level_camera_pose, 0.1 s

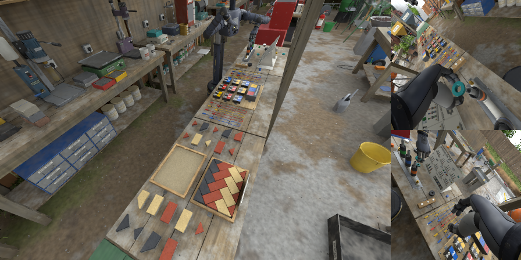R 353 536 1893, 0 100 1, 100 0 6, 27, tips 15 26 124, 23 68 126, 7 68 125, -10 40 66, -21 39 59. L 668 726 2237, 0 100 0, 61 0 79, 34, tips 15 -21 124, 24 -70 125, 6 -69 125, -10 -43 56, -22 -42 51. Base. Camera 959, -4 72 69, 100 5 0
R588634723500600501600500506027t500500500i500500500m500500500r500500500l500500500 L667681809500600500561500579034t500500500i500500500m500500500r500500500l500500500 B500500500

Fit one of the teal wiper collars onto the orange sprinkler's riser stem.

L666682810500600500561500579019t501487498i499507498m500505498l501500500
